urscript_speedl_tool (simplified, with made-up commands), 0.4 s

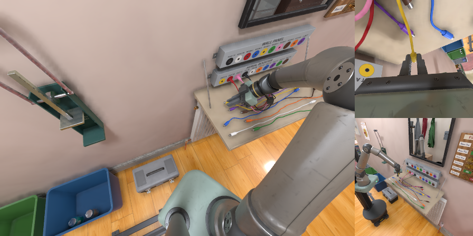R 262 529 415, -56 82 13, -23 0 -97, 12. Camera 1476, 0 85 52, 100 0 0

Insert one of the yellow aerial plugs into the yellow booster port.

speedl(in_tool([0.002, -0.044, -0.015, 0.37, 0.00, 0.54]), a=5)
rq_move(254)
